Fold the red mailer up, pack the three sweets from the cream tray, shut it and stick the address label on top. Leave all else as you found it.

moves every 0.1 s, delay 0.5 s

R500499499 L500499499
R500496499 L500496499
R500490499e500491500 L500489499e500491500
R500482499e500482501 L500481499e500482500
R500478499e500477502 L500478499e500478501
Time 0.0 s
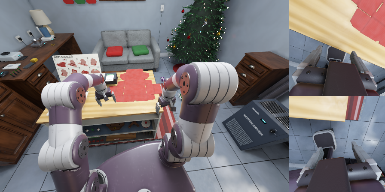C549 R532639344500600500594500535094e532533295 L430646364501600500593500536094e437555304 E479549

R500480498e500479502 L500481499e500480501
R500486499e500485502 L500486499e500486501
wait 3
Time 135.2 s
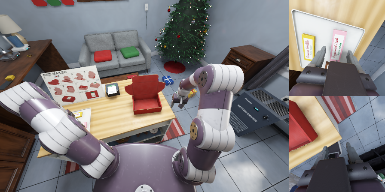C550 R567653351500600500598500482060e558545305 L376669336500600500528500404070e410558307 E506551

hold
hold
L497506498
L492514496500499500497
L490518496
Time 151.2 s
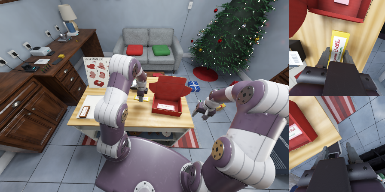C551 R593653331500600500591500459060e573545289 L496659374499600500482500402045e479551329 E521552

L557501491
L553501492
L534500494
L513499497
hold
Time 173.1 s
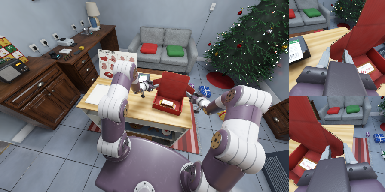C551 R590647381492541591600500508041e581562301 L524648406565542564570500429041e479562339 E521552

R484500497499519500500 L511500487500481500500
R488501498500518500500 L508502490500482500500
R492501498500512499500 L505502493500489500500
hold
hold
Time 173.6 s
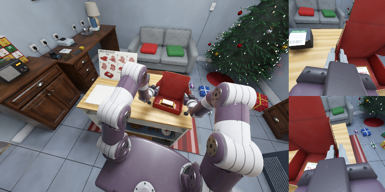C551 R582648377517542589598500481007e569559302 L527648397545542579587500451005e488559331 E521552

L501501498498501501500
hold
hold
R499502497501500500500 L500503495499500500500
R498505494503501499500 L499506492501500500500
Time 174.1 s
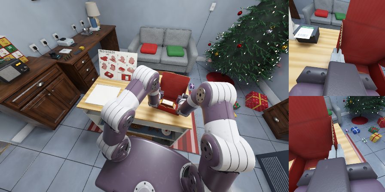C551 R578648376536542584592500461006e556560304 L530649395527541587595500470002e499560325 E521552

R496511489507501497500 L497513488506500498500
R495518485511500495500 L496519484510501497500
R495522486513499494500 L496523485511502498500
R497523489512497495500 L496525488509504499500
R499521492508493497500 L496522492505507501500
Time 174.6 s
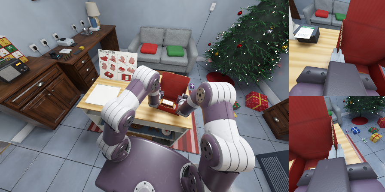C551 R578649376536539584592500460006e556561305 L529649394527538589596500471002e500562325 E521552

R502516495505491498500 L497517495501509502500
R502510498502493499500 L499511498498507503500
hold
hold
L502502499
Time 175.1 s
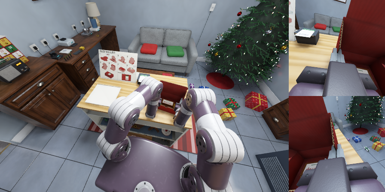C551 R576656370537519591593500463006e554575313 L527656389532514594595498468003e506578331 E521552

R500500500500500500500
hold
hold
hold
R500499499
hold
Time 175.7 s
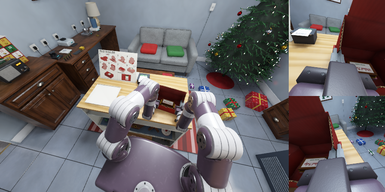C551 R576659369530515594595499470006e559582314 L526659388538514591592500462002e503583334 E521552

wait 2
R500500500500500500514
hold
R500499499
R496495490499501501500
R491490476497502502500
R496485473494502497500
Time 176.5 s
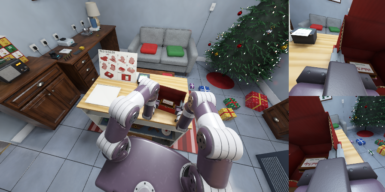C551 R576658369530515594595499470006e559582314 L526659388538514591592500462002e503583334 E521552

R510483481492500490505
R521482489491498485500
R525482491491497483503
R524480492491496483500
R520477495491496483503
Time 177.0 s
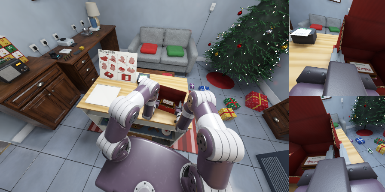C551 R574657364531517593595500468020e556579312 L526659388538514591592500461002e503582334 E521552

R512472498491496483500
R506468502491496483500
R503465504491495484500
R503463505491495484505
R502462505491495484500
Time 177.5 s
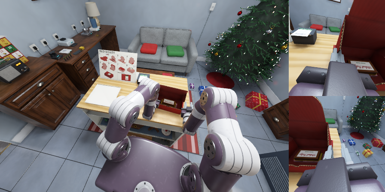C551 R584647357532525591592469476031e565562302 L526659388538514591592501461002e503582334 E521552

R502462506491494484500
R498465506491494484500
R494469507491494483505
R485477509492494483500
R476484512493494484503
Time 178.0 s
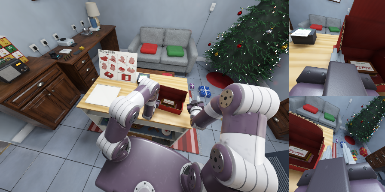C551 R587631358532529590581442490036e564548290 L526659388538514591592501461002e503582334 E521552

R469490513493494484500
R466492513492493483504
R466493513493493483500
R466494513493493483507
R466494513493493483500
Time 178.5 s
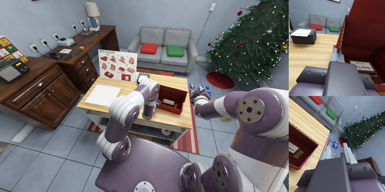C551 R585615362532534588560420509041e558537275 L526659388538514591592501461002e503582334 E521552

R466493514493492483500
R475495510494494488500
R488497504
R497498500500499499500
hold
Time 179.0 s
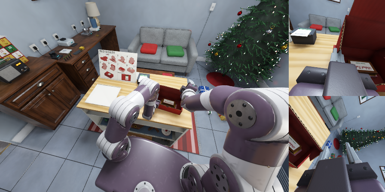C551 R568611369533536587531409526055e551536276 L526659388538514591592501461002e503582334 E521552

hold
R502501501
R504504505
R502508502
R498512494
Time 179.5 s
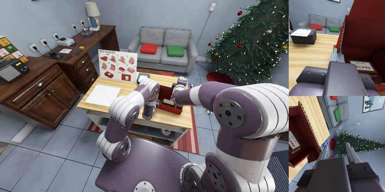C551 R558609373532538587513407535055e547536278 L526659388538514591592501461002e503582334 E521552

R495517487
R493523483499500500500
R494529486495500501500
R497531493490500503506
R501531502486500505500
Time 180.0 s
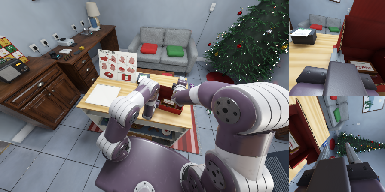C551 R559611375532538587513407535055e547537280 L526659388538514591592501461002e503582334 E521552

R504531509484500505507
R506529514484501505500
R507526516484501505500
R508521516486500505500
R508515515488500504500
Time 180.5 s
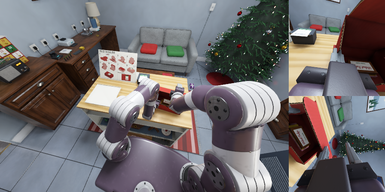C551 R557622369531544584515410541059e546539283 L527659388538514591592501461002e503583334 E521552

R505508511492500503500
R502502507
R500499503500500500500
hold
hold
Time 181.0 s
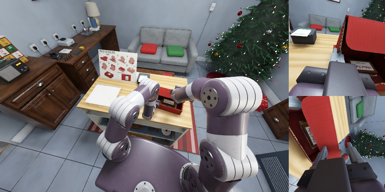C551 R559636375525568568524427564066e549543292 L527659388538514591592501461002e503583334 E521552

R500495499502500499500
R498482489508499497500
R495470480513498495503 L500502498498501499528
R494475484511499497500
R497490494505500499500 L500501498
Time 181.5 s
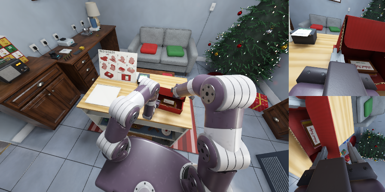C551 R560638378523574563526433570066e550545295 L526659388538515591592501462002e503582334 E521552

hold
R500500500 L498499497
L491496480
L486494464500500500520
L490500463497497501500
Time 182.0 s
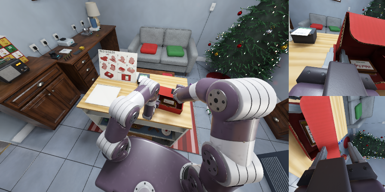C551 R559630372525565572521424561069e549540287 L526660388538515591592501461030e503582334 E521552

L496509472494493502530
L500515484496494502500
L500516494
L499510499
hold
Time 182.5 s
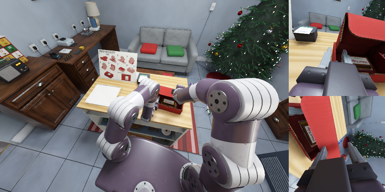C551 R559630372525564572521423560069e549540286 L523659380539516591592500461050e504581331 E521552

hold
hold
R504509509497500501500
R507518517494500502500
R508523517491500502500
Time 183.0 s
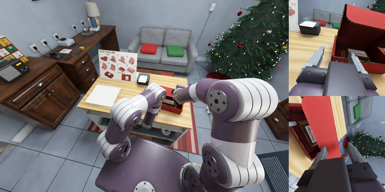C551 R559630372525564573521423560069e549540287 L522663373532520592594498467080e510584326 E521552

R505523510490500503491
R499525496
R494527484498500501475 L499507499498500504500
R492525480
R494524484
